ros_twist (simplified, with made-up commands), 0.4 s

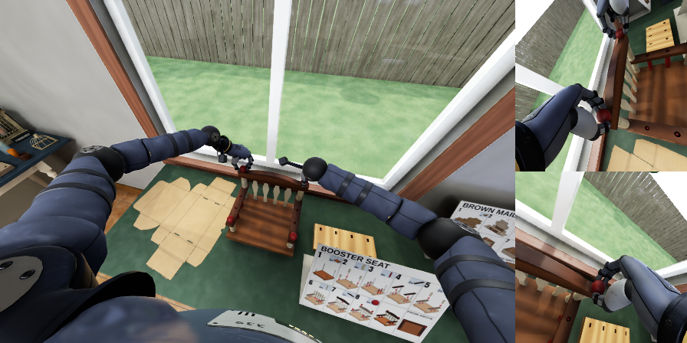R 606 -59 295, 1 1 -100, 99 -15 1, 23, tips 15 29 124, 23 66 125, 5 67 124, -10 42 56, -22 42 51. L 613 213 294, 0 1 -100, -57 82 1, 23, tips 15 -28 124, 23 -66 125, 6 -66 125, -10 -43 57, -22 -41 52. Base. Head 14 49. Camera 125 20 877, 63 16 -76, 25 -97 0

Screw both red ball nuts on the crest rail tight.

right_twist: {linear: {x: 0.001, y: -0.001, z: 0.000}, angular: {x: -0.01, y: 0.00, z: -1.33}}
right_gripper: {position: 0.007}
right_thumb: {thumb_x: 0.000, thumb_y: 0.000, thumb_z: 0.000}
right_index: {index_x: 0.001, index_y: 0.002, index_z: 0.000}
right_middle: {middle_x: 0.000, middle_y: 0.000, middle_z: 0.000}
right_ring: {ring_x: 0.000, ring_y: 0.000, ring_z: 0.000}
right_little: {little_x: 0.000, little_y: 0.000, little_z: 0.000}
left_twist: {linear: {x: -0.001, y: 0.000, z: -0.001}, angular: {x: -0.02, y: -0.01, z: -1.40}}
left_gripper: {position: 0.008}
left_thumb: {thumb_x: -0.001, thumb_y: 0.011, thumb_z: 0.002}
left_index: {index_x: 0.002, index_y: -0.006, index_z: 0.001}
left_middle: {middle_x: 0.002, middle_y: -0.004, middle_z: 0.001}
left_ring: {ring_x: 0.000, ring_y: 0.000, ring_z: 0.000}
left_little: {little_x: 0.000, little_y: 0.000, little_z: 0.000}
cmd_vel: {linear: {x: 0.000, y: 0.000}, angular: {z: 0.000}}
head: {pan: 0.00, tilt: 0.00}
